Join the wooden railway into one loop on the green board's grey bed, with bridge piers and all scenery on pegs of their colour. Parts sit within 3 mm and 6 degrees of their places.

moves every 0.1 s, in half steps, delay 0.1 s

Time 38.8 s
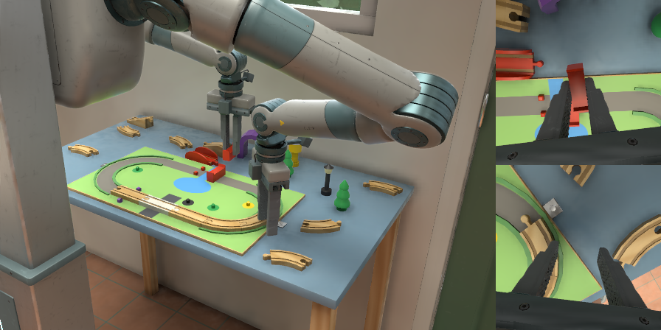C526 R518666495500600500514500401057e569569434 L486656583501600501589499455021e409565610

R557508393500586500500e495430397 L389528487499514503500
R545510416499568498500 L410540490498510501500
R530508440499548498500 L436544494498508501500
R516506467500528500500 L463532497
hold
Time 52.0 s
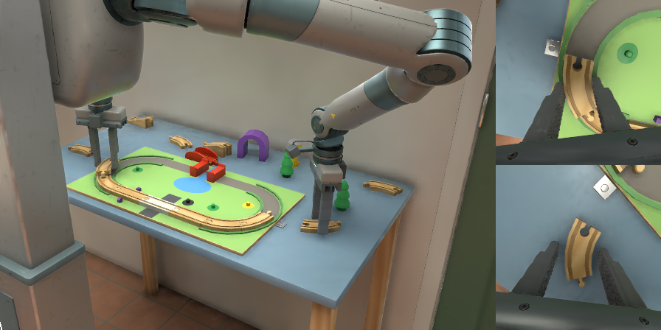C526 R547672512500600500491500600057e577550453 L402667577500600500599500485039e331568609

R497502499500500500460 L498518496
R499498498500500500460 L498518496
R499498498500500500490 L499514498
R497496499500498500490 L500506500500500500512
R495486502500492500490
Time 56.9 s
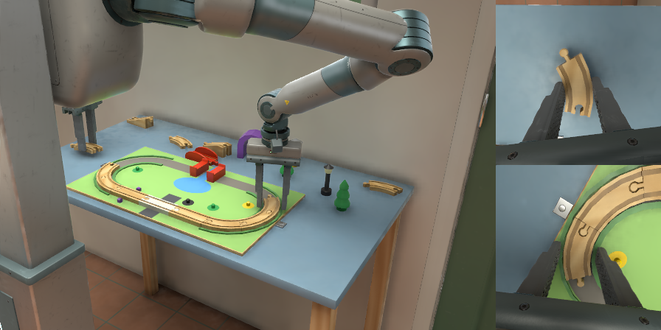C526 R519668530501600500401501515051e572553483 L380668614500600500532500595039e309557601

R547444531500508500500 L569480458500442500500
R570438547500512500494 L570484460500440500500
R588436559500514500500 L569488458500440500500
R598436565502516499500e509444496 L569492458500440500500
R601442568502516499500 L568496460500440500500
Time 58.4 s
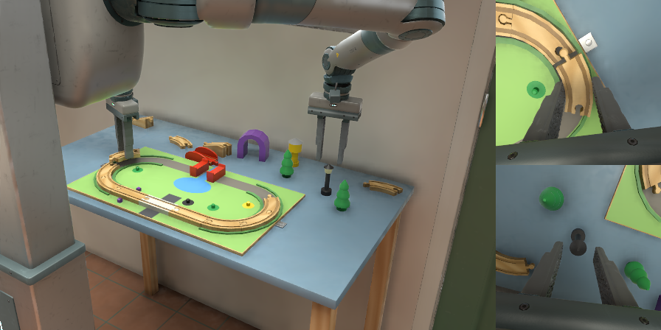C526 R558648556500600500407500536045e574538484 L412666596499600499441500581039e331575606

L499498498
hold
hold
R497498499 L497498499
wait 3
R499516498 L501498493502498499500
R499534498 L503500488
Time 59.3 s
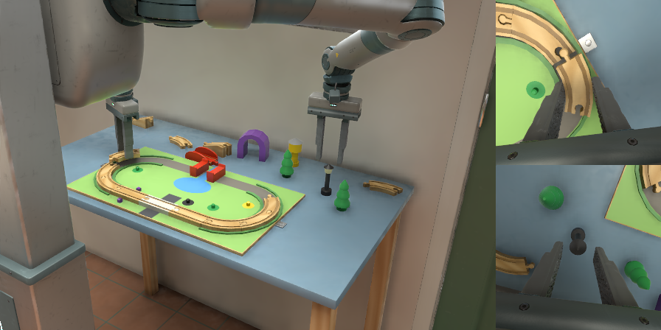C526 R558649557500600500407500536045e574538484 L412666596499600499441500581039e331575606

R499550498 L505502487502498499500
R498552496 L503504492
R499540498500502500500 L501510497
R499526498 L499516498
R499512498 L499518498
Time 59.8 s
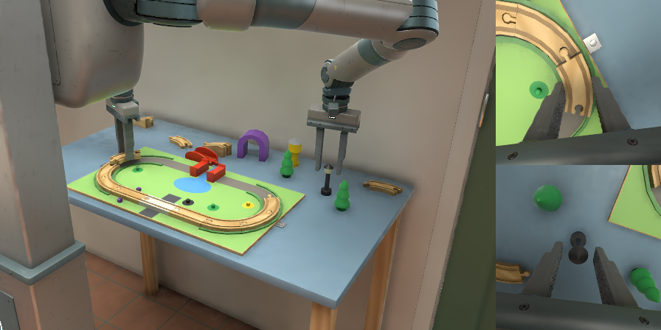C526 R558658557500600500407500537045e573544487 L413667595500600500440500580039e332577606

R499506498500500500460 L498518496
R499500498500500500460 L499512498
R499498498500500500473 L499506498500500500512
hold
R497496497 L500496500
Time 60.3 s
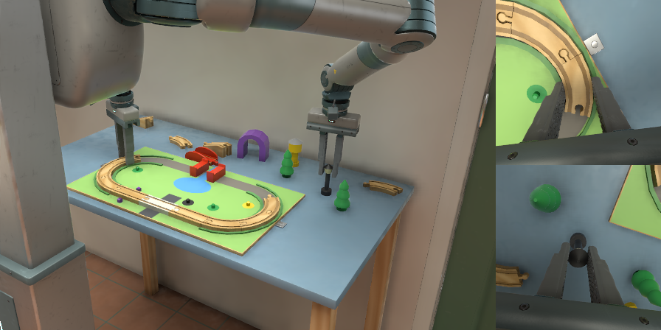C526 R558659557500600500407500537025e573545487 L413670594500600500440500580051e332578605

R485488496 L499486498
R469476490e501482506 L500476500
R438466484e502478504 L504472505502506499500
R409460478e501478506 L513474514502516499500
R384462471e499484512 L525478530500534500500
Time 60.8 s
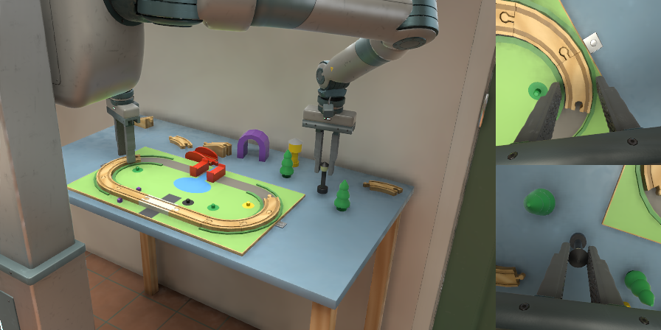C526 R551656555500600500407500537025e573541487 L413667595500600501442499581051e333576606

R374468469 L538482544500548500506
R370474469 L548484557500560500500
R369480467 L555488563500566500500
R366486466 L558492564500570500500e562474529
R366490466 L558494564500570500500
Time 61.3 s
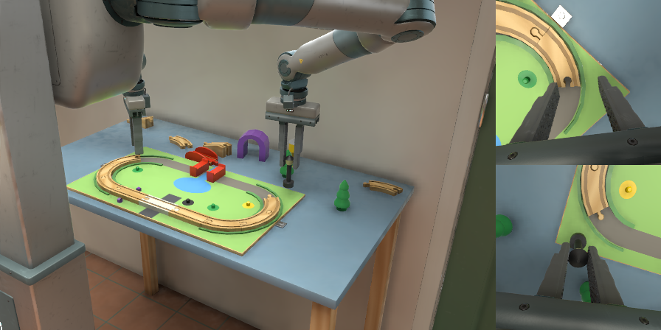C526 R525650549501600500407500537025e571541492 L422664606500600500476500597057e342572612

R367494468 L557498567500570500500
R369498467 L557502567502570499500
R367504468 L557504567502572499500
R369506467 L558506564502572499500
R368508465 L557508567502572499500
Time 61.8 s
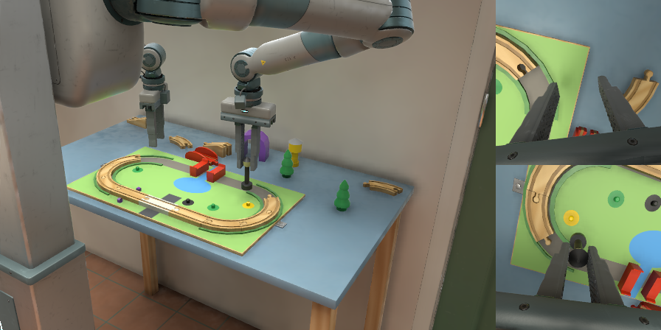C526 R497650543501600500407500537025e563549506 L434665620500600500528500596057e356568616

R369510467e432552583 L557510567502570499500
R371510468e425554582 L555510563500568500500
R381510470 L551510558500564500500
R406510477 L541508547502550499500
R434508481 L529508531502536499500
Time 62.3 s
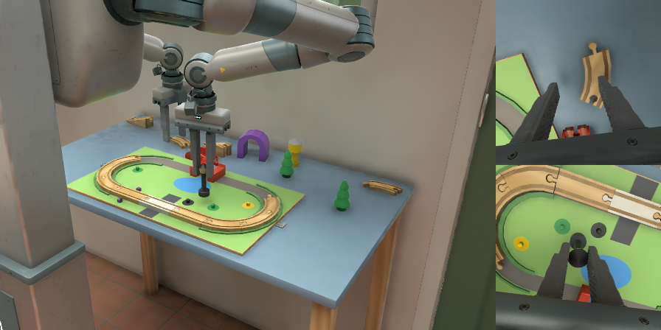C526 R471652537501600500407500537025e548561522 L446667634500600499570501571057e370568617

R464504488 L516502515502520499500
R483500492
L503498501
hold
hold
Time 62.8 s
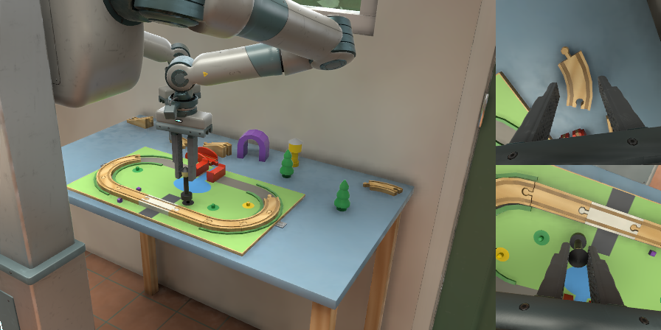C526 R464653535500600500407500537025e545564524 L449668637500600500578500562057e373568617

L499498498
R501500502 L499504498
R503500507500498500500 L499516498500498500500
R505502511 L499524498
R504504509 L499522498
R502508504 L499514498
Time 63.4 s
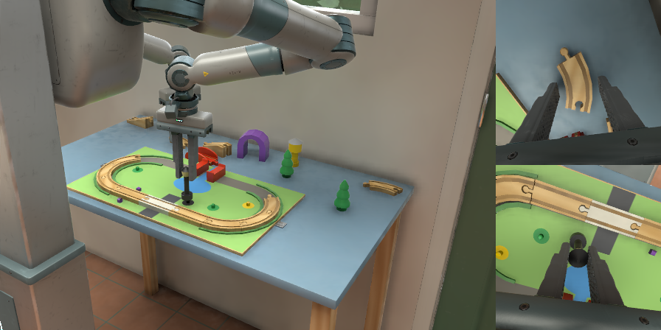C526 R465653536500600500407500536025e545563525 L449671637500600500578500563057e373570616

R500514500 L501506497
R499516498 L501502497502500499460
R499518498 L501498497502500499460
R501514497 L499496498500500500460
L499496498500500500490
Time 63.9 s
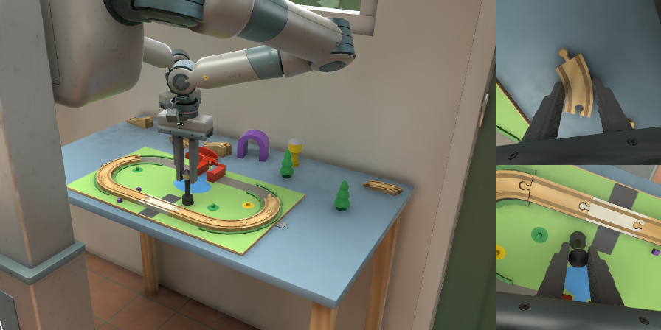C526 R465657537500600500407500536025e545565524 L449673637500600500578500563039e374570616

R501502497500500500514 L498490495500498500490e503492503
L495480485500492500490
R499484498 L489470470500484500500
R499458498 L479466453500474500500
R500434500 L471464436500464500500
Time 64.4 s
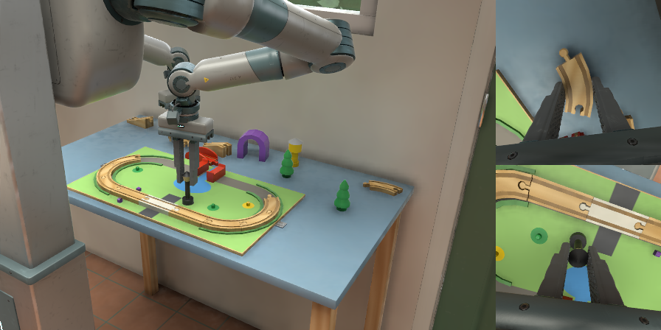C526 R465656537500600500407500536039e545564524 L448670634500600500574500567039e370568617

R503426501 L467464427500458500500
R516436510 L464468422500454500500
R534452526 L466472421498454501500
R558470546500500500522 L468480420498454501500e465504496
R577484564 L466490421498454501500
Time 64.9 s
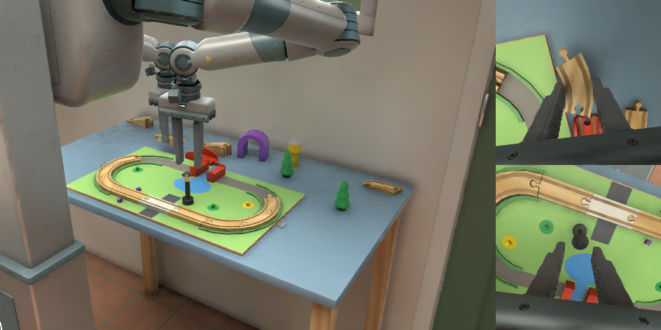C526 R468643540500600500407500536039e549553524 L441663619501600501550499587039e359568617

R591494575 L466500421498454501500
R596500581 L467510423498456501500
R599504582 L472516434500462500500
R599508582e522474477 L480520450500472500500
R599510583e515478484 L486516469500482500500
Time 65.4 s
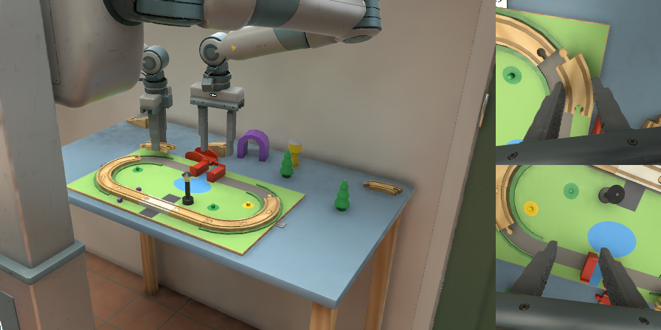C526 R487643556500600499407500536061e557546517 L435664604500600501521499598039e353573614

R599510583
R600508584
R599508583
R599510583
R599510583
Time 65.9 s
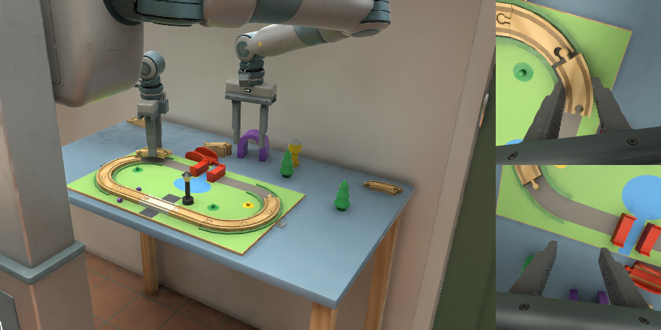C526 R508645574500600499407500536061e559544515 L433666601500600500515500599039e353574613

R599510583
R599508583
R596508582
R593508579
R578508566
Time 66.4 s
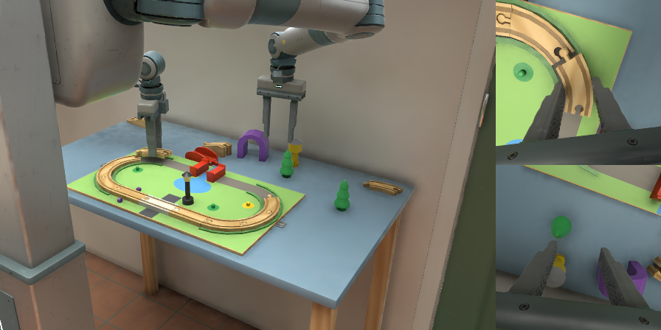C526 R529648592499600499407500536061e555546519 L433666601500600500515500599039e353574613

R557506549
R536502530
R517500514
hold
hold
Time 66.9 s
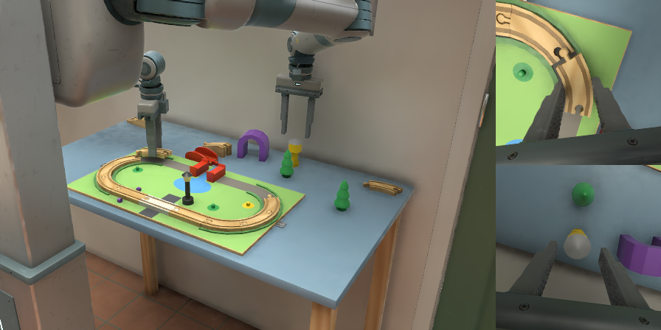C526 R539649601499600499407500536061e552549523 L433666602500600500515500599039e353574613

hold
R499512498 L499498492
R498524496 L498500486
R498540496 L497502484
R498548496502500499500 L499506487
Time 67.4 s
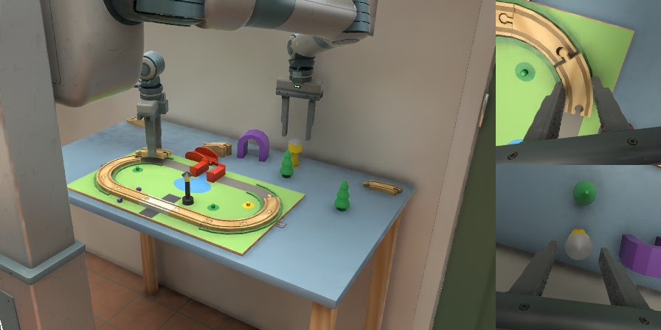C526 R539652601500600500407500536061e551551523 L433666600500600500515500599039e353574613

R498548496 L499510492
R498542496 L498516496
R500530496 L499518498
R501518497 L500518500
R499510498
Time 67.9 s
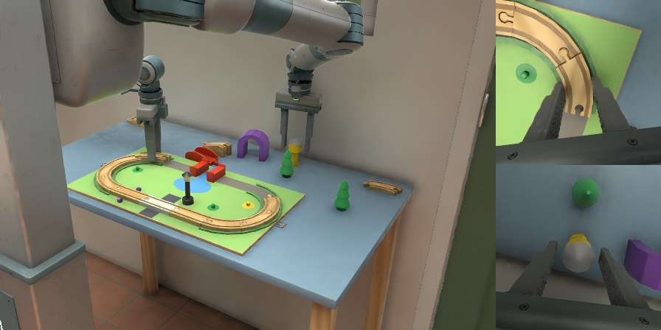C526 R539661601500600500407500536061e549556524 L433670599500600500515500599039e353576612

R499504498500500500460 L499504498500500500512
R499500498500502500460
R499498498500502500460 L499496498
R499496498500500500490 L499486498
R498492496500500500490 L502476499
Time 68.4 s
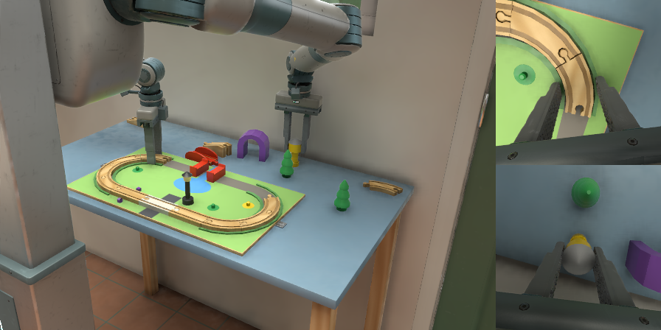C526 R539662601500600500407500537041e548557524 L433670599500600500515500599051e353576612

R498470496502500499490 L511468500
R500442496 L525464502
R496412486500500500500e526440490 L550464508500502500500
R488394473 L571464512501504502516
R472390447 L591462516500506500500
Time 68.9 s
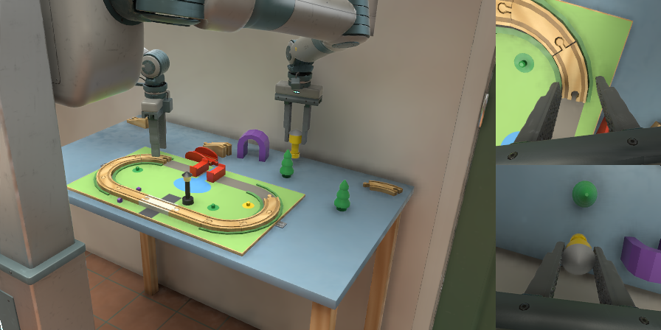C526 R538649599501600501407500537041e553548521 L440663601500600500516500599063e359574614

R460400422 L600462516500506500500e598484513
R451424401 L603462519500506500500
R446452391 L605462518
R442484388 L605464518502506499500
R441508389 L605468518502506499500
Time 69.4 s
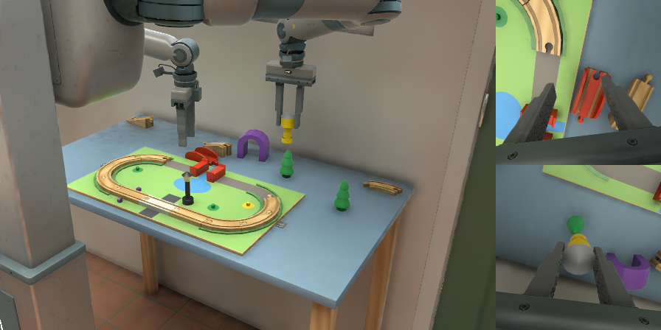C526 R529635581501600501407500537041e564537509 L461656605499600500520500598067e379571615

R440528387 L604470521502506499500
R440540387 L603472519500506500500
R440548387e513530466 L603476519
R441550389e510532469 L603480519502506499500
R441552389 L603484519502506499500
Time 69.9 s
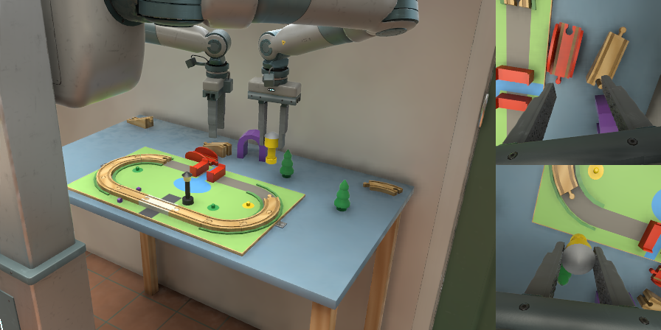C526 R517644557501600500407500537041e568541499 L484651610499600500524501597067e401568612

R440548391 L603486519501506497500
R441544395 L599492519501506497500
R446538401 L591496516
R457532421 L570498514502504499500
R468524444 L550498508
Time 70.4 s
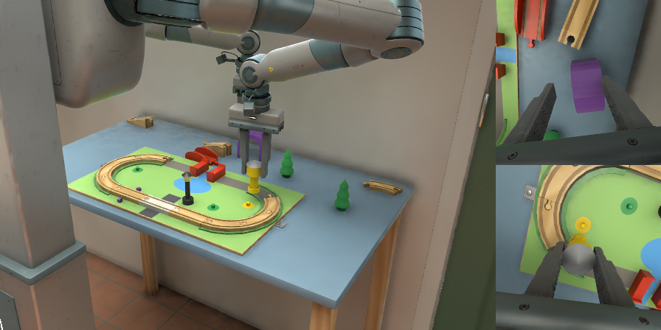C526 R506653536500600501407500537041e569551492 L504650613499600499528501596067e421566603

R481514469 L527498505
hold
hold
hold
R497498499
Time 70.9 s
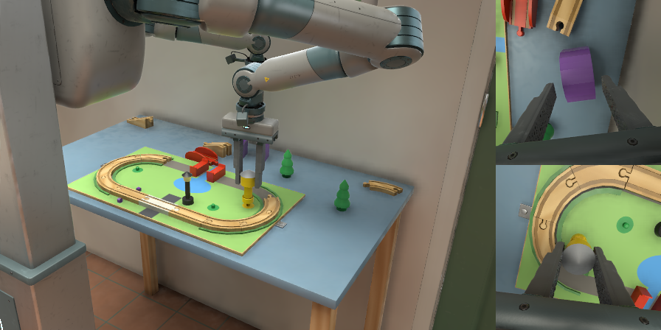C526 R504655533500600500407500537041e569553491 L508650614499600500529500596067e425565601

R497498499
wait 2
R496498500 L496498502
hold
R496498500 L496498500
hold
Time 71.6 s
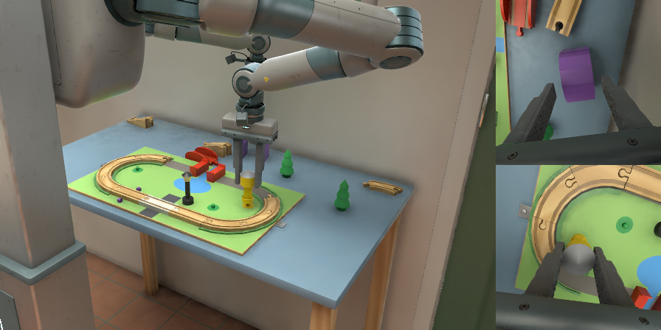C526 R504655533500600500407500537041e569553492 L508650615500600500529500596067e425565601

hold
hold
R499498507 L496514500
R501500513 L496530500
R501502513 L495544498
R501506508 L497544499e515516480
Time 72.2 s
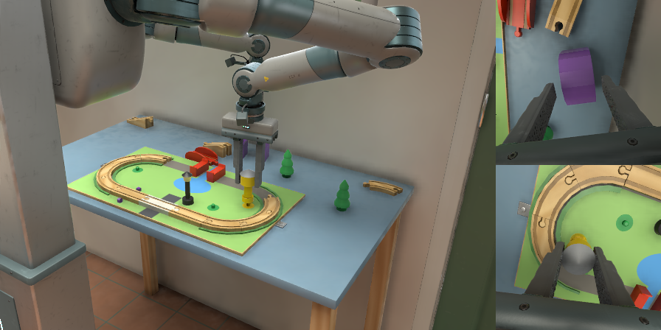C526 R504656534500600500407500537041e569553492 L508654615499600500528500596067e426567600

R499512503 L497536499
R497516499 L497522499
R497518499
R497516499 L497504499499500498460
L496500500499500498460
